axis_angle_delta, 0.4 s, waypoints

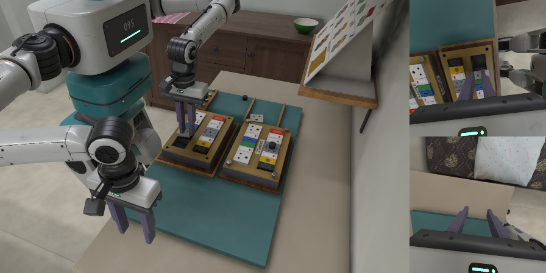R 408 -427 101, 0 0 -100, -100 -3 0, 56. L 350 -57 93, 2 0 -100, -100 -3 -2, 21. Base. Camera 682 -689 658, -30 71 -64, 92 39 0

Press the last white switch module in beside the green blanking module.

right position: 0.1 0.0 -0.1; rotation: 0.11 0.60 -0.79 0.3
left position: -0.9 0.1 -2.6; rotation: 0.43 0.89 -0.17 1.1; gripper: 2.0
base: 0.0 0.0 0.0
